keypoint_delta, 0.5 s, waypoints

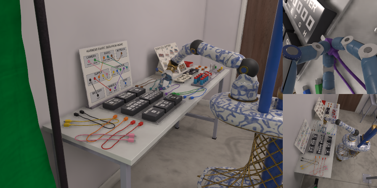R 147 527 1581, -43 58 -69, 29 81 50, 8, tips 0 -8 144, 13 4 146, -13 4 146. Base. Camera 1375, 0 34 94, 100 0 0

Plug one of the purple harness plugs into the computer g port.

R497446472504542535491522538t500512493i478491486m522490486 B500500500
